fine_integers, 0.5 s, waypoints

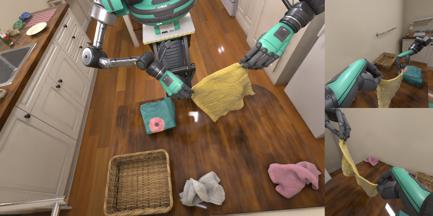R 418 53 1016, -10 56 -82, 95 30 10, 0, tips 13 51 120, 20 58 126, 3 55 125, -13 50 122, -27 52 109. L 435 246 1140, -15 -50 -85, -76 60 -23, 0, tips 12 -51 120, 21 -54 125, 4 -57 127, -13 -49 122, -28 -50 110. Base. Camera 853 16 1556, -56 -13 -82, 7 98 -20
41837,5263,101636,-15298,-21658,-5859,0,1304,5071,12008,2009,5791,12632,308,5485,12469,-1258,4971,12184,-2722,5168,10933,43479,24639,114031,11120,-24855,5891,0,1213,-5143,11955,2070,-5368,12524,432,-5744,12697,-1272,-4908,12195,-2781,-5016,10959,0,0,0

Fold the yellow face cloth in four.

41169,4449,104134,-16936,-22795,-4237,0,1920,7430,10618,1921,3590,11575,446,4657,12018,-1259,4966,12185,-2714,5165,10934,42519,26252,112390,13626,-22833,6181,0,1927,-7341,10670,1925,-3507,11645,443,-4425,12028,-1272,-4809,12195,-2778,-5059,10959,0,-3,-1
